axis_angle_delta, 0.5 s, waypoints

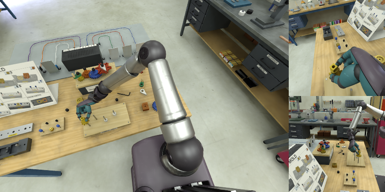R 357 441 128, -65 26 -71, 36 93 0, 9, tips 16 30 124, 16 63 125, 6 44 63, -10 43 56, -22 42 51. Base. Camera 11 143 836, 53 -9 -85, -17 -99 0

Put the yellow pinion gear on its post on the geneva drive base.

position: 0.1 0.1 -1.4; rotation: -0.07 -0.21 0.98 2.1; gripper: 0.0; thumb: 0.1 1.4 -0.4; index: 0.2 -1.3 -0.4; middle: 0.0 0.0 0.0; ring: 0.0 0.0 0.0; little: 0.1 0.0 0.0
